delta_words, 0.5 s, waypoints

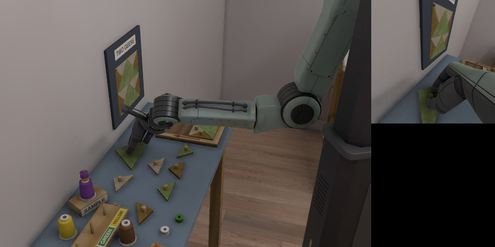R -176 724 1061, -48 87 0, 5 3 100, 10, tips 19 36 149, 21 77 150, 8 52 90, -13 49 80. Base. Camera 1603, 0 52 86, 100 1 0

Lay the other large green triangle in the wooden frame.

R right 0 tipaway 0 close 8t500506500i500496500m500500500r500500500 B500500500
